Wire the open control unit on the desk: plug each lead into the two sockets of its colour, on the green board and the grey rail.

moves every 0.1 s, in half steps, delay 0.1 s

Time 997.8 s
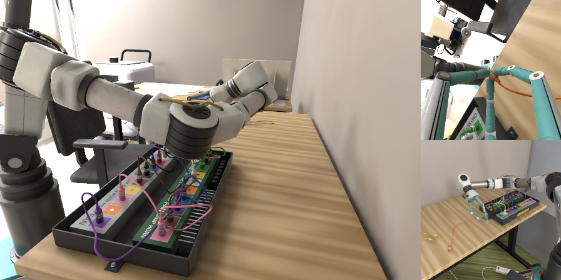C521 R479566459422559521557581485009t500492699i510505699m489505698e493542370

R482512400501498509500
R484512418500498506500t500502499i495498498m505498498
R489514445500498506500
R493514466t500503499i494497498m507497498
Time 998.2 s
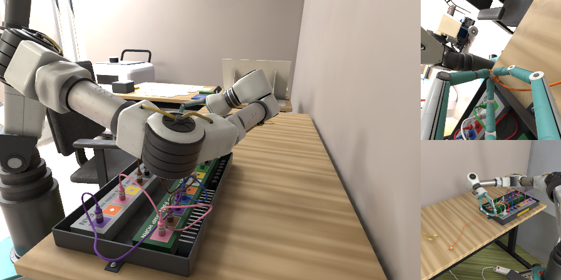C521 R475567440419554521553584486009t500492699i511505699m489506699e486543352

R496518486
R499524496
R502528501
R501528503
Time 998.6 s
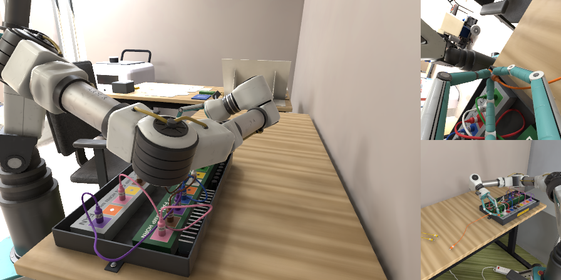C521 R473569435418553521551585487008t500493698i511504699m489505699e484543348

R501524503t500500499i495499499m505498499
R501522503t500496501i498501500m502500500
R501518503t500494502i500502501m500501501
R501516503i500502501
